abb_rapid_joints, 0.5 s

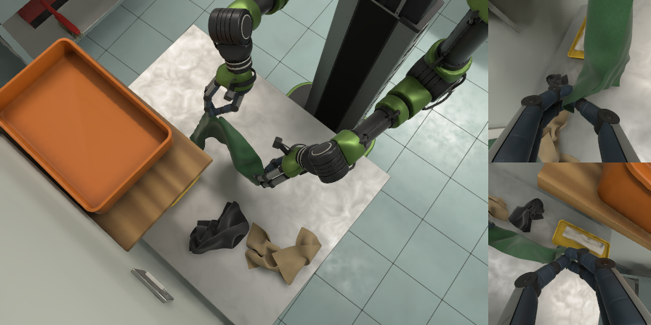R joints -12 -11 133 23 -101 71, 457 -136 1151, 59 -14 -79, 35 -84 41, 0, tips 0 -8 145, 12 2 147, -12 3 146. L joints -10 -10 105 33 -90 11, 483 48 1023, 63 -43 -65, -77 -34 -54, 0, tips 0 4 146, 12 -4 147, -12 -4 147. Torso joints 842. Base. Camera 729 210 2141, -21 -19 -96, -66 75 0
T_ROB_R: MoveAbsJ [-11.9,-11.4,133.3,22.8,-101.2,71.4], vmax, fine, tool0;
T_ROB_R: g_MoveTo 0.0;
T_ROB_R: Set_thumb [0.0,-7.7,145.0];
T_ROB_R: Set_index [11.5,2.0,146.8];
T_ROB_R: Set_middle [-11.5,3.0,146.3];
T_ROB_L: MoveAbsJ [-9.6,-9.7,105.4,32.5,-90.2,10.7], vmax, fine, tool0;
T_ROB_L: g_MoveTo 0.0;
T_ROB_L: Set_thumb [0.0,3.7,145.8];
T_ROB_L: Set_index [11.5,-4.3,147.0];
T_ROB_L: Set_middle [-11.5,-4.2,146.9];
Set_torso [842.3];
Set_base [0.0,0.0,0.0];

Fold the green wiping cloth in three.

T_ROB_R: MoveAbsJ [-15.0,-10.8,129.1,14.2,-104.2,53.6], vmax, fine, tool0;
T_ROB_R: g_MoveTo 0.1;
T_ROB_R: Set_thumb [0.0,17.0,130.2];
T_ROB_R: Set_index [11.5,-18.5,135.1];
T_ROB_R: Set_middle [-11.5,-15.4,135.4];
T_ROB_L: MoveAbsJ [-11.9,-9.7,111.0,20.3,-95.3,13.1], vmax, fine, tool0;
T_ROB_L: Set_thumb [0.0,-23.0,128.6];
T_ROB_L: Set_index [11.5,16.7,135.2];
T_ROB_L: Set_middle [-11.5,16.5,135.4];
Set_base [0.1,0.0,0.0];
